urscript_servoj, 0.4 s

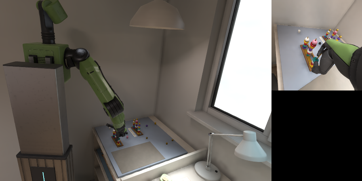R joints -45 38 89 -8 59, 197 -390 837, 6 14 -99, 94 -34 1, 13, tips 17 27 107, 18 65 108, 7 44 67, -10 42 59. Torso joints 914. Base. Camera -880 -464 1624, 94 -3 -33, -1 -100 7
servoj([-0.7872, 0.6552, 1.5604, -0.1412, 1.0215])
rq_move(222)
set_thumb([0.017, 0.027, 0.107])
set_index([0.018, 0.065, 0.108])
set_middle([0.007, 0.044, 0.067])
set_ring([-0.010, 0.042, 0.059])
set_torso([0.914])
set_base([0.000, 0.000, 0.0000])

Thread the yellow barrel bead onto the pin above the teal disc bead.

servoj([-0.9074, 0.8863, 1.7055, -0.1203, 1.0755])
rq_move(211)
set_thumb([0.016, 0.025, 0.107])
set_index([0.017, 0.070, 0.108])
set_middle([0.007, 0.043, 0.073])
set_ring([-0.010, 0.041, 0.064])
set_base([0.000, 0.000, -0.0002])
